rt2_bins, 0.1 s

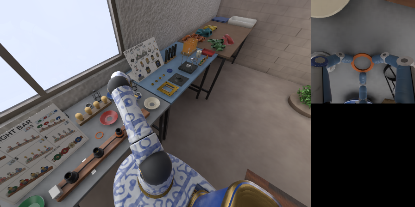R 561 -319 822, -1 -5 -100, 31 95 -5, 48, tips 0 -34 134, 27 15 133, -27 15 133. Base. Camera -12 90 1601, 40 -51 -76, -78 -62 0

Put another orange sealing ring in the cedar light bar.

0 128 128 129 128 128 128 172 128 127 129 128 128 128 128 128 128 128 128 128
